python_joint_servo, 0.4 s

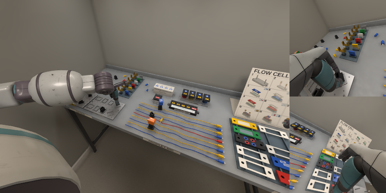R joints 77 54 -36 131 -128 100 -127, 628 -230 223, 0 0 -100, 100 0 0, 119, tips 21 -14 152, 30 130 154, 6 130 155. L joints -1 80 15 129 37 -85 102, 540 530 56, 11 -7 -99, -48 -87 1, 9, tips 22 -38 153, 23 -77 155, 9 -56 79. Torso joints 454. Base. Head 36 40. Camera 197 50 560, 62 45 -64, 59 -81 0
right.servo_j([1.338, 0.942, -0.628, 2.284, -2.235, 1.742, -2.211])
right.gripper.move(0.119)
right.move_thumb(0.021, -0.014, 0.152)
right.move_index(0.030, 0.130, 0.154)
right.move_middle(0.006, 0.130, 0.155)
left.servo_j([-0.025, 1.389, 0.265, 2.255, 0.654, -1.486, 1.786])
left.gripper.move(0.009)
left.move_thumb(0.022, -0.038, 0.153)
left.move_index(0.023, -0.077, 0.155)
left.move_middle(0.009, -0.056, 0.079)
torso.move(0.454)
base.move(0.000, 0.000, 0.000)
head.move(0.628, 0.699)

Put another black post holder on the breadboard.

right.servo_j([1.337, 0.942, -0.628, 2.282, -2.236, 1.741, -2.212])
left.servo_j([-0.033, 1.376, 0.271, 2.252, 0.647, -1.478, 1.782])
left.gripper.move(0.000)
left.move_thumb(0.022, -0.046, 0.151)
left.move_index(0.025, -0.070, 0.153)
